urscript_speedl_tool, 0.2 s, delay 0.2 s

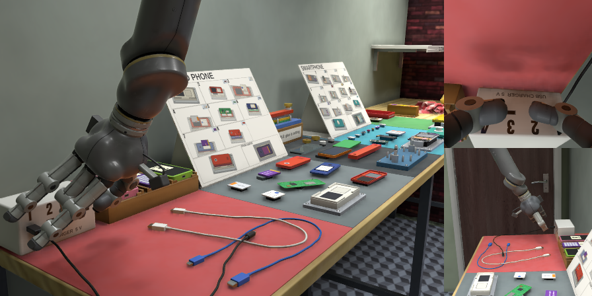R -221 273 722, -45 86 23, -52 -5 -85, 22, tips 0 -23 158, 30 123 158, 0 22 161, -30 123 159. Camera 1161, 0 22 98, 100 -1 0

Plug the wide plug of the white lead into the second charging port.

speedl(in_tool([0.115, -0.186, -0.052, -0.27, 0.03, -0.37]), a=5)
rq_move(216)
set_thumb([0.000, 0.000, 0.000])
set_index([0.000, 0.005, -0.002])
set_middle([0.000, 0.000, 0.000])
set_ring([0.000, 0.000, 0.000])
